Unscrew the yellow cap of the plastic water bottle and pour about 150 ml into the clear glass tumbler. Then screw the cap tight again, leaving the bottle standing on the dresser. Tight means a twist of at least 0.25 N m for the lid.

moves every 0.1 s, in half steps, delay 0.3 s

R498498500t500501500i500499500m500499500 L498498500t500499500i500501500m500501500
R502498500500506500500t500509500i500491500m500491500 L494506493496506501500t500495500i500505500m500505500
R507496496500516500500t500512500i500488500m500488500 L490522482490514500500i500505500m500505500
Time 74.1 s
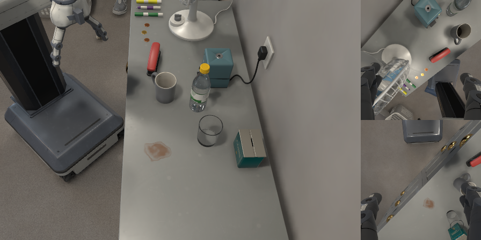C557 R446640395501600500567500575126t500425646i512574647m488574647e424588406 L522622478500600500433500426126t500575645i512426647m488426647e499571485

R513496495500526500500t500511499i500489499m500489499 L484536471484520501500t500495500i500505500m500505500
R517498492500532500500t500508499i500490499m500490499 L480548463480524502500t500496501i500503501m500503501
R519500492500534500500t500506500i500489500m500489500 L477552458478526501500t500487503i500510502m500510502
R521500492500536500500t500506500i500488500m500488500 L476552456476528501500t500498501i500503501m500503501
R521500492500538498500t500506500i500488500m500488500 L474550454473528499500t500492502i500507501m500507501
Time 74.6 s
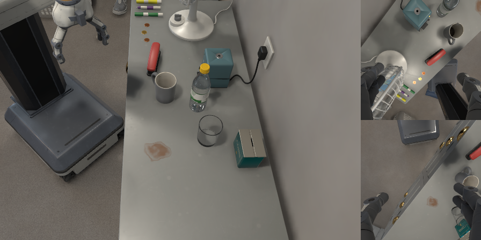C557 R449640394500600500579500562103t500439645i512559647m488559647e427587404 L519630472498599489423492437119t500568646i512433647m488433647e497578485

R521500492500538498500t500507500i500488500m500488500 L474548454471526500500t500506498i500495499m500495499
R519500492500536500500t500508500i500488500m500488500 L472544455471526500500i500495498m500495498
R521500494500536500500t500509500i500488500m500488500 L472540453471524498500
R521500494500536500500t500509500i500489500m500489500 L470536453471522496500i500498499m500498499
R521502492500536500500t500509500i500495500m500495500 L470532453469520496500
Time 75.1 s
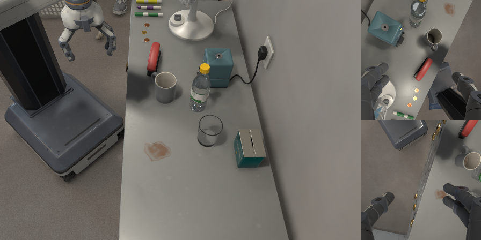C557 R455641391501600500594499534078t500448646i512543647m488543647e432588402 L513642460493595469411480459111t500564647i512436648m488436648e494590486

R521502492500536500500t500509500i500496500m500496500 L472530453468520494500
R521502492500536500500t500512500 L472526455466518495500
R521500492500536498500t500504499i500495499m500495499 L472522455466516495500
R521500492500536498500t500513497i500488497m500488497 L476520456466514493500
R521502494500536500500t500503500i500498500m500498500 L479516457465510491500
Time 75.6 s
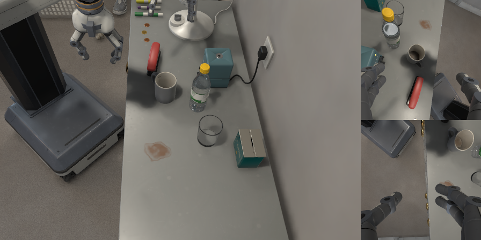C557 R461642389500600500600500500053t500462646i512531647m488531647e438588400 L506652446488583445404476485118t500568646i512433647m488433647e489604487

R521502494500538500500t500512498i500494499m500494499 L481512459463508491500
R521502492498538500500t500497501i500506501m500506501 L484510461463506491500
R521502492498536500500 L488508464463502489500
R521502494500536500500i500506501m500506501 L493506467463498489500
R521502494500536498500t500498501 L498504470465496489500
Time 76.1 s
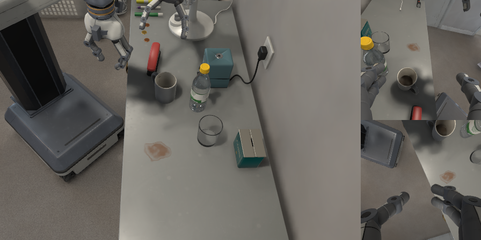C557 R468643386500600500593500462033t500474644i512524645m488524645e446589397 L500657432486560421402482504118t500568646i512433647m488433647e484621488

R521504492500536498500 L505504474465492489500
R521504492500536500500 L510506480467488489500
R521502492500536500500 L517508484469482488500
R521502494500536500500 L524510489469480488500
R519504494500538500500 L530516496471476490500
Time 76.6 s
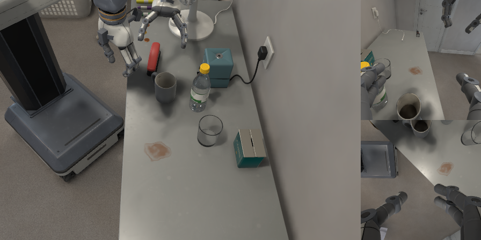C557 R474645384500600500574500433044t500469646i512530646m488530646e452590395 L501659424496532405400494502118t500568646i512433647m488433647e479635489

R521504494500538500500 L535522503476472491500
R521504492500536498500 L541530510480470492500
R521504492500536498500 L544538517485468495500
R519504494500534500500 L546546523489466496500
R519502494498532500500 L542550526491466498500
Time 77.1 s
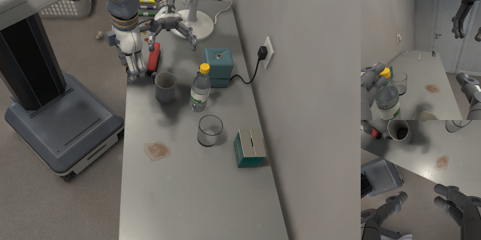C557 R481646382500600500547500412044t500469646i512530646m488530646e458591393 L511664423521507402402501479118t500568646i512433647m488433647e475651490

R515502495498528500500 L536546523494472499500
R511502496500520500500 L524538519498478500500
R505500497500512500500 L515522513500486500500
L503508505
L498498502
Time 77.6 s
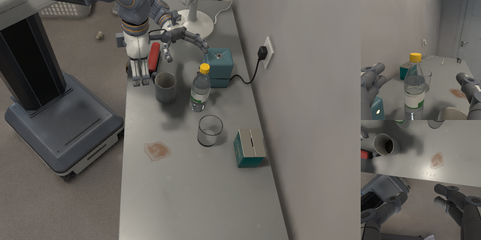C557 R486648381500600500522500403044t500469646i512530646m488530646e463592391 L522676429545500411411500455118t500568646i512433647m488433647e473664491

hold
L498496500
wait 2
R496494503 L496494499
L496492499
R496496501
hold
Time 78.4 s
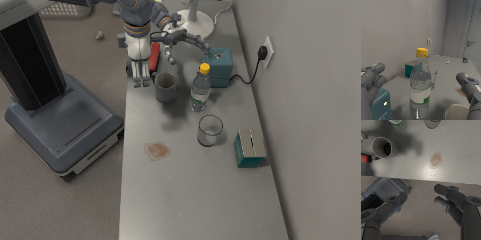C557 R486648380499600500519500402044t500469646i512530646m488530646e464592391 L523679430549500413413500451118t500568646i512433647m488433647e472666491

hold
R496496501500506498500t500501500 L508500480500504500500t500495500i500505500m500505500
R496494501500512498500t500505499i500497500m500497500 L520504459500508500500
R496496501500518500500t500502500i500498500m500498500 L527506445500510500500t500496500i500505500m500505500
R498498500500520500500t500505499i500496500m500496500 L529506441500512500500t500498500i500505500m500505500
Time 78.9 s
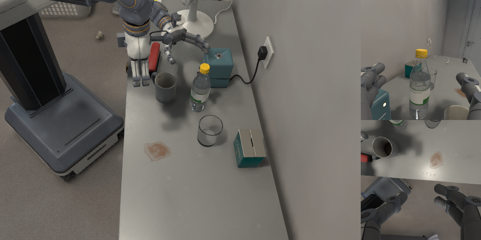C557 R486647380500600500517500401044t500469646i512530646m488530646e463592391 L524678429547500412412500453116t500567646i512434647m488434647e473666489

R498498500500522500500t500499500i500500501m500500501 L527506441500512500500t500498500i500505500m500505500
R498498498500522500500i500501500m500501500 L527508441500510500500t500498500i500505500m500505500
R498498498500524500500i500501500m500501500 L525516442500510500500t500497500i500505500m500505500
R498498498500524500500 L525526446500508500500t500497500i500505500m500505500
R498498500500524500500 L521538455500506500500t500496500i500505500m500505500
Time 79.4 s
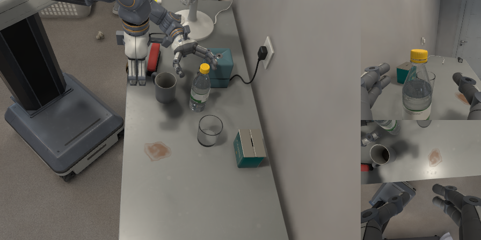C557 R486647380500600500498500400039t500472645i512528647m488528647e463592391 L531681412538500408408500462102t500562646i512443647m488443647e487670478

R498498500500524500500 L515548464t500496500i500505500m500505500
R498498500500524500500 L509550474t500496500i500505500m500505500
R498498498500524500500 L506548480t500496500i500505500m500505500
R498498498500524500500 L504544489t500496500i500505500m500505500
R498498500500524498500 L501538494t500496500i500505500m500505500
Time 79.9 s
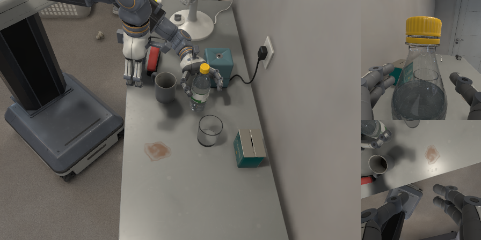C557 R486648380500600500478500402040t500471645i512528647m488528647e463592391 L537691401534500406406500466091t500557646i512449647m488449647e495678469

R498498500500524498500 L499530496t500496500i500505500m500505500
R496498499500524500500 L499522496t500496500i500505500m500505500
R498498498500524500500 Lt500495500i500505500m500505500
R498498500500524500500 L498500500t500495500i500505500m500505500
R498498500500524500500 Lt500496500i500505500m500505500
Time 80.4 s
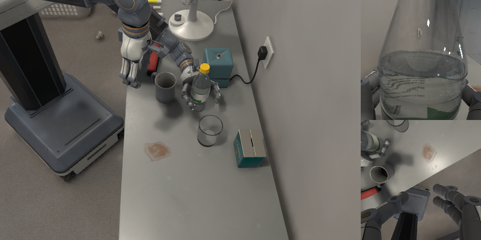C557 R486648379500600500456500410040t500471645i512528647m488528647e463592390 L538702398534500406406500466077t500551646i512457647m488457647e497688466

R498498500500524500500 Lt500496500i500505500m500505500
R498498500500524500500 Lt500496500i500505500m500505500
R498498500500524500500 Lt500496500i500505500m500505500
R498498498500524500500 Lt500495500i500505500m500505500
R498498498500524500500 Lt500495500i500505500m500505500
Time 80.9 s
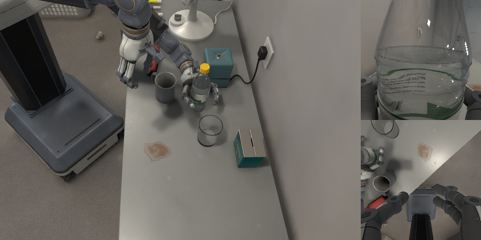C557 R486648379500600500437500423040t500471645i512528647m488528647e463593390 L538703398534500406406500466064t500544646i512464647m488464647e498690465

R498498500500522500500 Lt500495500i500505500m500505500
R498498500500524500500 Lt500495500i500505500m500505500
R498498500500524498500 Lt500495500i500505500m500505500
R498498498498524498500 Lt500495500i500505500m500505500
R498498498498524500500 Lt500494500i500505500m500505500
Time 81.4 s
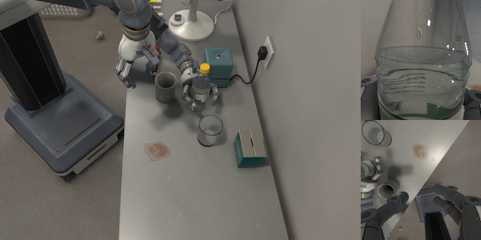C557 R486649379500600501421500439040t500471645i512528647m488528647e464593389 L538703398534500406406500466050t500537646i512471647m488471647e498690465

R498498500500524500500 Lt500494500i500505500m500505500
R498498500500524500500 Lt500494500i500505500m500505500
R498498498500524500500 Lt500494500i500505500m500505500
R498498500500524500500 Lt500494500i500505500m500505500
R498498500500524500500 Lt500494500i500505500m500505500
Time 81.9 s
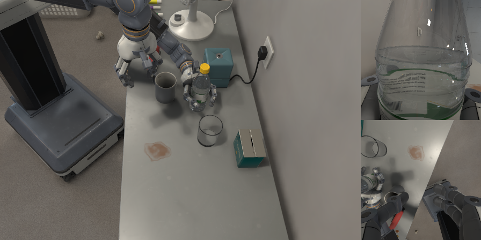C557 R486649378500600500409500459040t500471645i512528647m488528647e463593389 L538703398534500406406500466034t500529646i512478647m488478647e498690466

R498498500500524500500 Lt500494500i500505500m500505500
R498498498500522500500 Lt500494500i500499500m500499500
R498498498500524500500 Lt500498500i500501500m500501500
R498498498500524500500 Lt500491496i500508497m500508497
R498498500500524500500 Lt500483492i500516494m500516494
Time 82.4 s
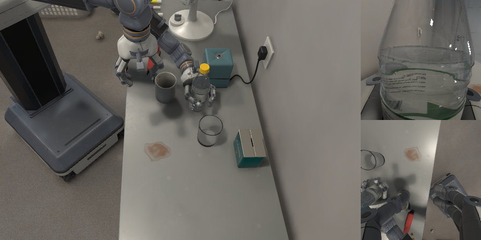C557 R486649378500600500402500482040t500471645i512528647m488528647e464593389 L538703398534500406406500466018t500519646i512484647m488484647e498690466

R496496501500524498500 Lt500478489i500519492m500519492
R496496501500522498500 Lt500484492i500514494m500514494
R498498498500520500500 Lt500486494i500510497m500510497
R500498500500518500500 Li500506498m500506498
R498498500500516500500
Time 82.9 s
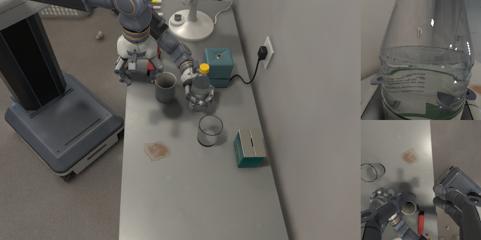C557 R486649377501600500400501503040t500471645i512528647m488528647e463593388 L538703398534500406406500466000t500508641i512496642m488496642e498690465

R496498501500514500500
R498498500500510500500
R498496500
hold
hold
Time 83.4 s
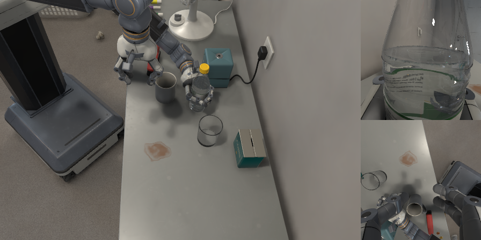C557 R486650377500600500402500519040t500471645i512528647m488528647e464594388 L538703398534500406406500466000t500507641i512497642m488498642e498690465

hold
L498478500
L498456500
L498436500500502500500
L498424500
L496414501
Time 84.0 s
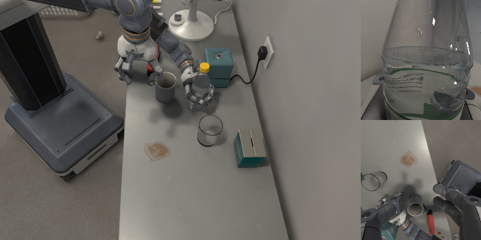C557 R486649377500600500402500519040t500471645i512528647m488528647e464593388 L538701398534500406406500466000t500507641i512497642m488497642e497689466

L489408496
L467420480500498500500
L446442464
L429474452500496500500
L419502445
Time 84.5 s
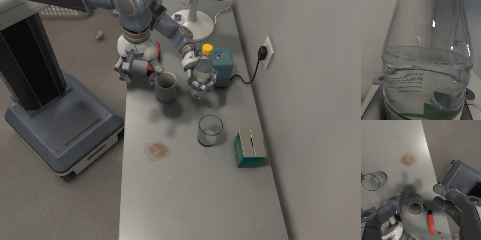C557 R486649377500600500402500519040t500471645i512528647m488528647e463593388 L535679396534500406406500466000t500507641i512497642m488497642e494668465

L417520446502498500500
L420526447502496500500
L422534449
L426542450500498502500
L431546453500498502500
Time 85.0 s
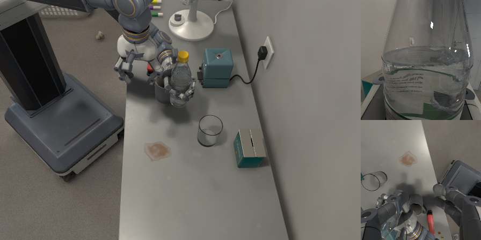C557 R486649377500600500402500519040t500471645i512528647m488528647e464593388 L517679384536500407407500464000t500507641i512497642m488497642e478667456

L434546457502496500500
L441544463
L451544469
L465542479500498502500
L477536486
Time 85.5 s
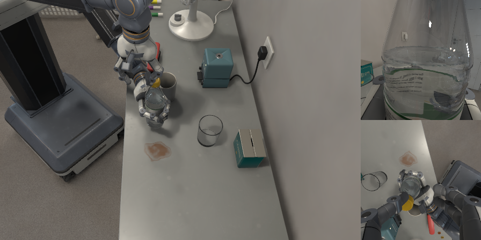C557 R486649377500600500402500519040t500471645i512528647m488528647e464593388 L497693370539500408408500461000t500507641i512497642m488497642e458680442

L488530492
L493520497502500500500
L496510501
hold
hold
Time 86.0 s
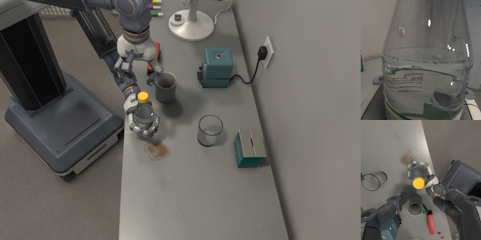C557 R486649377500600500402500519040t500471645i512528647m488528647e464593388 L491703366540500409409499460000t500507641i512497642m488497642e454688438

hold
R500514502
R502530502
R502542502
R502544502
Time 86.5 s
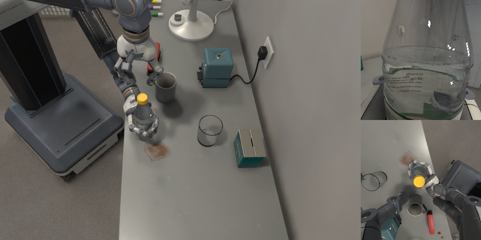C557 R486651377500600500402500519040t500471645i512528647m488528647e464595388 L491703366540501409409500460000t500507641i512497642m488497642e454688438

R502544500498500500500
R502542500
R500536502
R498530502
R498522500
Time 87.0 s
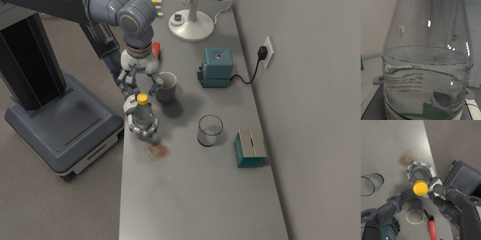C557 R487662377500600500402500519040t500471645i512528647m488528647e464603388 L491703366540501409409500460000t500507641i512497642m488497642e454688438

R498516500
R498508500
hold
hold
hold
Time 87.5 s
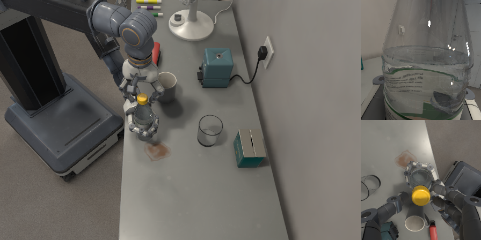C557 R487669377500600500402500519040t500471645i512528647m488528647e465610388 L491703366540501409409500460000t500507641i512497642m488497642e454688438

R498494500t500504500i500495500m500495500
hold
Rt500504500i500495500m500495500
Rt500504500i500495500m500495500
Rt500504500i500495500m500495500
Rt500504500i500495500m500495500
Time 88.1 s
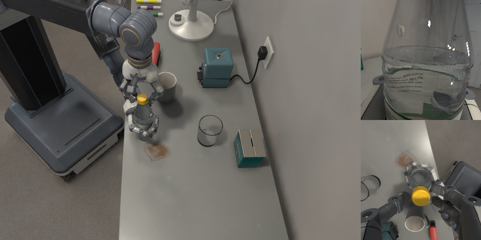C557 R487669377500600500402500519033t500475645i512524647m488524647e464610388 L491703366540501409409500460000t500507641i512497642m488497642e454688438

Rt500499500i500495500m500495500
Ri500495500m500500499
Rt500506498i500496498m500496498
Rt500520493i500489495m500488495
Rt500529487i500482492m500480492
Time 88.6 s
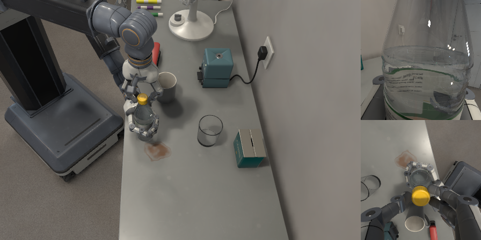C557 R487669377500600500402500519026t500476646i512518647m488519647e464610388 L491703366540501409409500460000t500507641i512497642m488497642e454688438

Rt500522491i500486494m500483494
hold
Ri500485494
R498496500500498500500t500521491m500482494
R498496502500492500500
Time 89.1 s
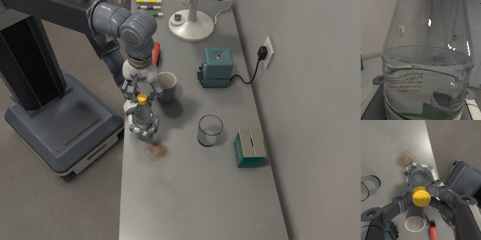C557 R487669377500600500402500519021t500479645i512517646m488519646e465610388 L491703366540501409409500460000t500507641i512497642m488497642e454688438

R498496502500482500500t500522490i500484493m500481493
R498496502500472500500t500524489i500482493m500480492
R498496502500468500500t500527487i500480492m500478491
R496496503500478500500t500528486i500479491m500477490
hold
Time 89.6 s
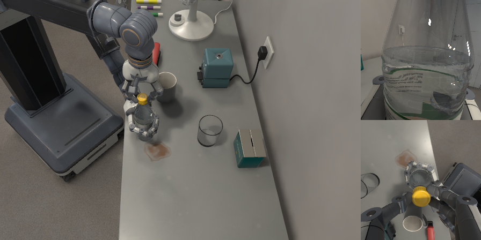C557 R488669377500600500401500513021t500479645i512516646m488518646e465610388 L491703366541501409409500459000t500507641i512497642m488497642e454688438

hold
hold
R498496500500472500500
R498496500500452500500
R498496500500464500500
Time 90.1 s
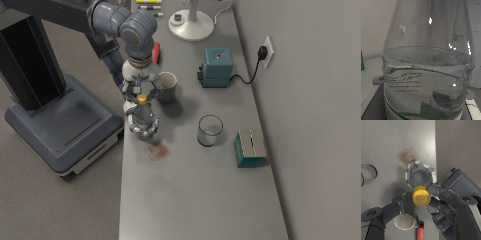C557 R487669377500600500400500499021t500479645i512517646m488518646e465610388 L491703366541501409409500459000t500506641i512497642m488497642e453688438

hold
hold
R498496500500472498500
R498496500500452498500
R498496500500464500500
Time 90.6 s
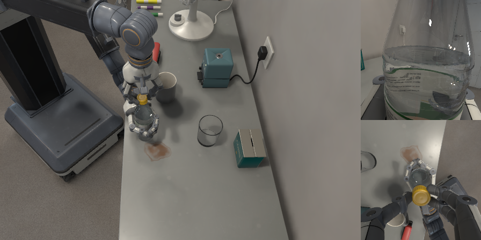C557 R487669377499600500403499477021t500479645i512517646m488518646e465610388 L491703366542501409409500458000t500506641i512497642m488497642e453688438

Lt500489495i500507498m500507498
hold
hold
R498496500500474500500
R498496500500454500500
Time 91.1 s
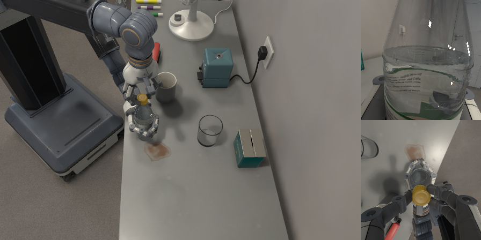C557 R487669377500600500410500456021t500479645i512517646m488518646e465610388 L491703366541501409409500459000t500506641i512497642m488497642e453688438

R498496500500466500500i500477490m500478491
Rt500523490i500481492m500482493
Rt500520492i500484493m500485494
hold
R498496500500494500500
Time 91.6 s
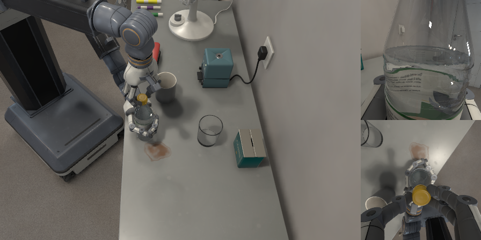C557 R487669377500600499422499437021t500479645i512517646m488518646e465610388 L491703366541501409409500459000t500507641i512498642m488498642e454688438

R498496500502472500500
R498496500502446500500
R498496500500420500500
R498496502500404500500
R498496502500398500500
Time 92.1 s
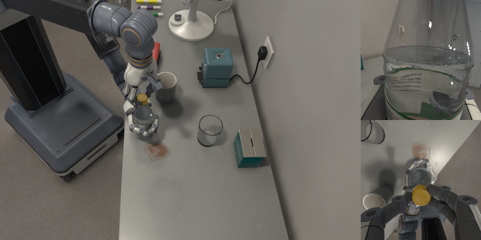C557 R487669377500600500428500430022t500479645i512517646m488518646e465610388 L491703366541501409409500459000t500507641i512498642m488498642e454688438

R498496500502396500500
R498496500502396500500
R498496500500396500500t500523490i500482493m500482494
R498496500500396500500t500525489i500480492m500481493
R498496500502396500500
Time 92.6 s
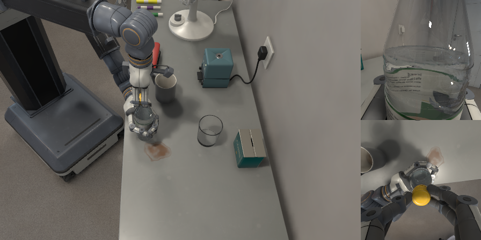C557 R487669377500600500516500401022t500479645i512517646m488518646e465610388 L491703366541501409409500459000t500507641i512498642m488498642e454688438

R498496500502396500500
R498496500500396500500t500526488i500479491m500480492
R498496502500396500500t500528486i500477490m500478491
R498496502500396500500
R498496500500396500500
